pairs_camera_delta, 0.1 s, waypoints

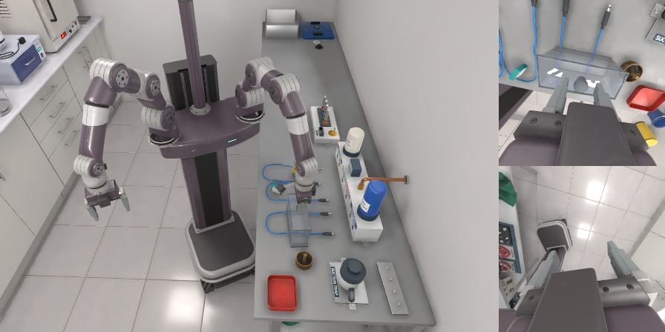R -474 156 1145, 1 70 71, -92 28 -26, 94. L 199 158 1307, 1 70 72, 4 71 -70, 50. Base. Camera 1197, -1 -71 -71

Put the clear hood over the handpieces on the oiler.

R: position x=+1 y=-1 z=+0 | L: position x=+0 y=+13 z=+13 rotation rx=-0.2 ry=+0.1 rz=+0.0 | base forward=+0 left=+0 turn_left=+0.0
